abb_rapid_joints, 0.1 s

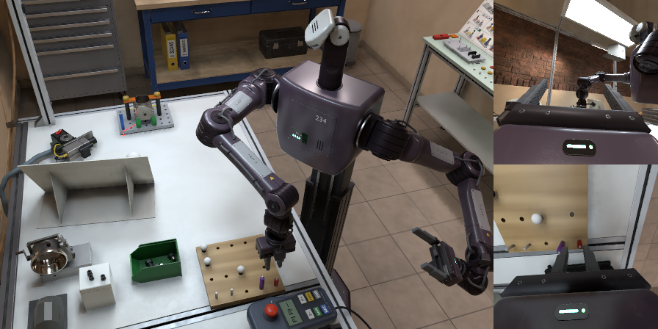R joints 94 -4 -110 85 -70 6 124, 409 87 111, 0 0 -100, -82 57 0, 29. L joints 121 141 -131 97 -43 101 -148, 250 446 318, 45 -69 57, -84 -55 0, 110. Torso joints 854. Base. Camera 1182 536 1282, -61 -45 -65, -61 79 3
T_ROB_R: MoveAbsJ [94.2,-4.2,-109.8,85.2,-70.1,5.9,124.2], vmax, fine, tool0;
T_ROB_R: g_MoveTo 28.8;
T_ROB_L: MoveAbsJ [120.6,140.5,-131.4,96.6,-42.7,100.7,-147.6], vmax, fine, tool0;
T_ROB_L: g_MoveTo 110.0;
Set_torso [854.1];
Set_base [0.0,0.0,0.0];

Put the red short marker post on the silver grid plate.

T_ROB_R: MoveAbsJ [92.4,-7.1,-110.6,81.5,-69.2,5.1,123.7], vmax, fine, tool0;
T_ROB_L: MoveAbsJ [120.5,140.6,-131.4,96.9,-42.7,100.6,-147.6], vmax, fine, tool0;
